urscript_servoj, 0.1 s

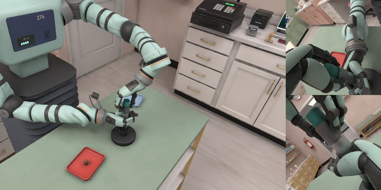R joints 21 -6 -22 82 -163 12 -111, 548 85 102, 35 94 0, 94 -35 -1, 0, tips 17 51 94, 18 33 58, 4 32 56. L joints 80 28 -56 56 140 -101 -41, 536 33 162, 0 0 -100, 37 93 0, 24, tips 12 -20 105, 20 -56 105, 6 -56 105. Torso joints 312. Base. Camera 887 -429 664, -42 68 -61, 80 59 10
servoj([0.3750, -0.1107, -0.3870, 1.4236, -2.8406, 0.2011, -1.9381]) # right
rq_move(255) # right
set_thumb([0.017, 0.051, 0.094]) # right
set_index([0.018, 0.033, 0.058]) # right
set_middle([0.004, 0.032, 0.056]) # right
servoj([1.3889, 0.4905, -0.9825, 0.9718, 2.4471, -1.7666, -0.7091]) # left
rq_move(178) # left
set_thumb([0.012, -0.020, 0.105]) # left
set_index([0.020, -0.056, 0.105]) # left
set_middle([0.006, -0.056, 0.105]) # left
set_torso([0.312])
set_base([0.000, 0.000, 0.0000])

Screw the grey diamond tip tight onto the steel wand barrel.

servoj([0.3807, -0.1000, -0.3932, 1.4219, -2.8327, 0.1992, -1.9356]) # right
set_thumb([0.021, 0.061, 0.086]) # right
set_index([0.017, 0.034, 0.054]) # right
set_middle([0.004, 0.036, 0.050]) # right
servoj([1.3299, 0.6430, -1.0227, 1.2874, 2.1593, -1.3804, -0.3203]) # left
rq_move(164) # left
set_thumb([0.013, -0.018, 0.105]) # left
set_index([0.020, -0.060, 0.105]) # left
set_middle([0.006, -0.060, 0.105]) # left
set_base([0.000, 0.000, -0.0003])
